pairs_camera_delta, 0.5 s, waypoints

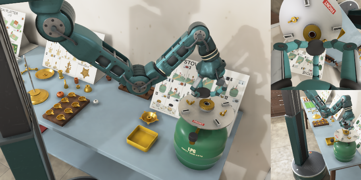R 257 8 996, -7 76 65, -92 -30 26, 48, tips 0 -33 143, 28 16 142, -28 16 142. Base. Camera 928, 0 -80 -61

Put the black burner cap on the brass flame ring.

position x=+13 y=+24 z=-24 rotation rx=-0.6 ry=+2.8 rz=+5.5 grip=-15 thumb thumb_x=+0 thumb_y=+21 thumb_z=-10 index index_x=-29 index_y=-18 index_z=-25 middle middle_x=+28 middle_y=-20 middle_z=-22 | base forward=+0 left=+0 turn_left=+0.0
